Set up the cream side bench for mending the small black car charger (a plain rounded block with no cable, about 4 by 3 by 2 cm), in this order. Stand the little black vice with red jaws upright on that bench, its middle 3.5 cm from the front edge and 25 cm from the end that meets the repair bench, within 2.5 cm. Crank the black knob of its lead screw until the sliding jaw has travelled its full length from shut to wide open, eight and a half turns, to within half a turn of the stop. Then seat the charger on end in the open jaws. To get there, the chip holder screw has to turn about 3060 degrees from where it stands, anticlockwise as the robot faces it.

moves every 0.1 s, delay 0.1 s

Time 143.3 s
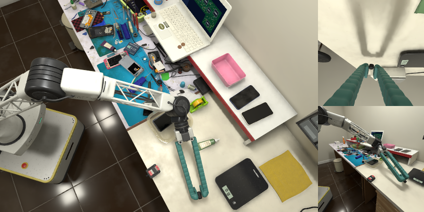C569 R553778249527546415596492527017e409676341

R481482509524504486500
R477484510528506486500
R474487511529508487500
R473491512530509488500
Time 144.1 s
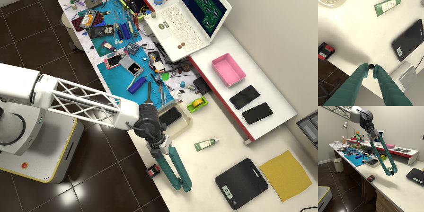C569 R532769259538582456585451480017e374645327

R470501513531511497500
R470500514531512498500
R471500515530512500500
R470501515530512502500
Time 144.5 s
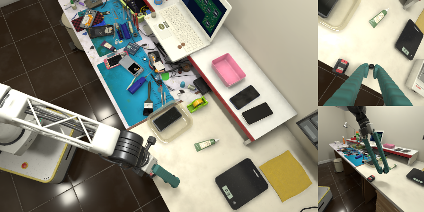C569 R519769265538591487575461446017e362638317

R468506515530513504500
R466510516528514505500
R468519515522511505500
R472525513515507504500
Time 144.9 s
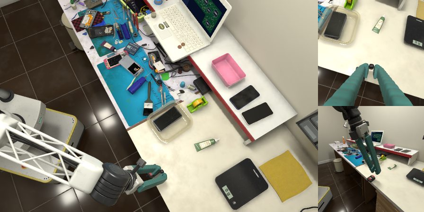C569 R506772272536592516562490422017e357638306

R481525509508503503500
R489517504
R495509502
hold
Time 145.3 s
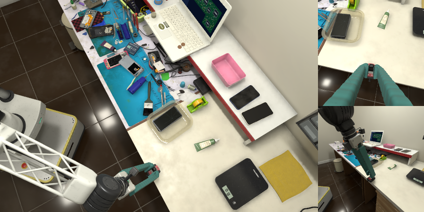C569 R498781275534591524558500419017e355638302

hold
hold
R500501500
R500503500
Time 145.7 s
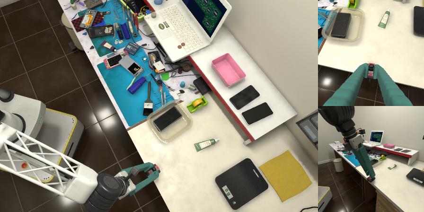C569 R498781275533591524558500419017e356638302

R501504500
R501504500
R500504500
R499504500
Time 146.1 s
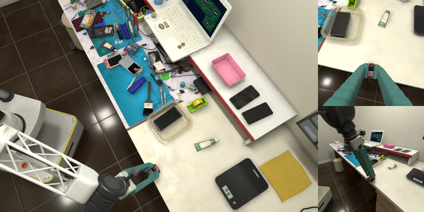C569 R499783275533591524558500419017e356639302

R500505500
R500505500
R500505500
R500504500
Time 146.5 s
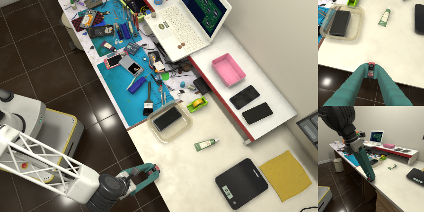C569 R498785275533591524558500419017e357639302

R500504500
R500500500
hold
hold
